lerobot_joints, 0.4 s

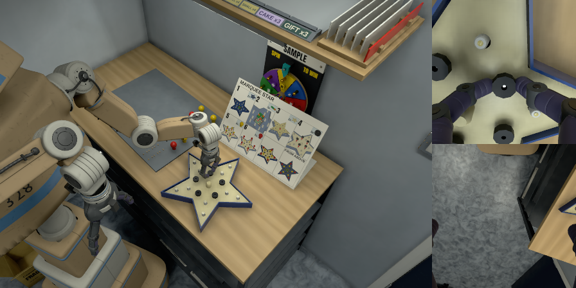R joints 128 -8 -99 79 -84 40 86, 347 -20 403, 0 0 -100, 0 100 0, 126, tips 0 -74 146, 0 74 147. L joints 29 11 39 65 -71 -101 -75, 395 443 44, 1 1 -100, 29 96 1, 19, tips 0 18 146, 0 -17 146. Torso joints 666. Base. Camera 718 -253 1158, -25 58 -77, 91 41 1
{"right_j1.pos": 128.2, "right_j2.pos": -7.9, "right_j3.pos": -99.0, "right_j4.pos": 78.6, "right_j5.pos": -83.9, "right_j6.pos": 39.7, "right_j7.pos": 85.6, "right_grip.pos": 100, "right_thumb_x.pos": 0.0, "right_thumb_y.pos": -74.4, "right_thumb_z.pos": 146.1, "right_index_x.pos": 0.0, "right_index_y.pos": 73.6, "right_index_z.pos": 146.7, "left_j1.pos": 28.7, "left_j2.pos": 10.8, "left_j3.pos": 39.0, "left_j4.pos": 65.2, "left_j5.pos": -71.4, "left_j6.pos": -100.5, "left_j7.pos": -74.9, "left_grip.pos": 15, "left_thumb_x.pos": 0.0, "left_thumb_y.pos": 18.1, "left_thumb_z.pos": 145.5, "left_index_x.pos": 0.0, "left_index_y.pos": -17.0, "left_index_z.pos": 145.8, "t1.pos": 666.3, "forward.pos": 0.0, "left.pos": 0.0, "turn_left.pos": 0.0}

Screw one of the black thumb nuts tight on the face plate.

{"right_j1.pos": 128.2, "right_j2.pos": -7.8, "right_j3.pos": -98.9, "right_j4.pos": 78.8, "right_j5.pos": -83.9, "right_j6.pos": 39.7, "right_j7.pos": 85.7, "right_grip.pos": 100, "right_thumb_x.pos": 0.0, "right_thumb_y.pos": -74.4, "right_thumb_z.pos": 146.1, "right_index_x.pos": 0.0, "right_index_y.pos": 73.6, "right_index_z.pos": 146.8, "left_j1.pos": 29.3, "left_j2.pos": 9.6, "left_j3.pos": 40.7, "left_j4.pos": 66.2, "left_j5.pos": -70.1, "left_j6.pos": -103.0, "left_j7.pos": -78.8, "left_grip.pos": 20, "left_thumb_x.pos": 0.0, "left_thumb_y.pos": 21.5, "left_thumb_z.pos": 145.5, "left_index_x.pos": 0.0, "left_index_y.pos": -20.2, "left_index_z.pos": 145.9, "t1.pos": 666.5, "forward.pos": 0.0, "left.pos": 0.2, "turn_left.pos": 0.0}
